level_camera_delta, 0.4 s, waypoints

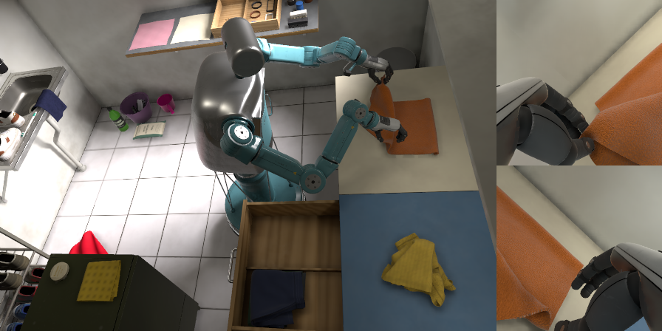R 252 1214 912, 10 100 0, 99 -10 -13, 43, tips 15 18 124, 21 76 125, 4 76 125. L 272 1176 1176, 19 98 -4, -97 20 14, 4, tips 15 -40 123, 20 -58 124, 4 -60 125. Base. Camera 2121, -19 79 58, 97 24 0

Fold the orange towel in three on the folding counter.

R499499500500500500500t500500500i500500500m500500500 L450510490501485494496t503486495i500509497m500506498 B500500500
